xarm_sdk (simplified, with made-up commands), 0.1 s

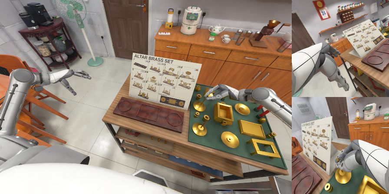R 646 -196 126, -25 70 -67, 94 34 0, 0, tips 17 42 134, 26 55 136, 7 58 135, -11 45 61. L 467 523 177, 25 -38 -89, -88 30 -37, 104, tips 9 10 133, 25 -112 135, 6 -113 135, -11 -113 131. Base. Camera 128 24 652, 60 19 -78, 30 -95 0
right.set_servo_cartesian([646.3, -195.7, 125.9, -179.8, -47.8, 109.5])
right.set_gripper_position(0)
right.move_thumb(17.1, 42.0, 134.5)
right.move_index(26.3, 55.2, 135.7)
right.move_middle(7.0, 57.7, 134.6)
right.move_ring(-10.8, 45.4, 61.1)
left.set_servo_cartesian([466.7, 523.3, 177.2, -157.2, -14.9, -115.1])
left.set_gripper_position(850)
left.move_thumb(8.8, 10.0, 133.1)
left.move_index(24.9, -112.4, 134.9)
left.move_middle(6.5, -112.6, 135.3)
left.move_ring(-11.3, -113.2, 131.3)
base.move(0.0, 0.0, 0.0)

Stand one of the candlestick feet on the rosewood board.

right.set_servo_cartesian([646.4, -195.5, 144.0, -179.9, -47.8, 109.5])
right.move_thumb(18.1, 58.0, 128.5)
right.move_index(23.3, 46.2, 132.7)
right.move_middle(6.0, 51.7, 131.6)
right.move_ring(-10.8, 46.0, 59.9)
left.set_servo_cartesian([466.1, 523.3, 177.4, -157.2, -14.9, -115.1])
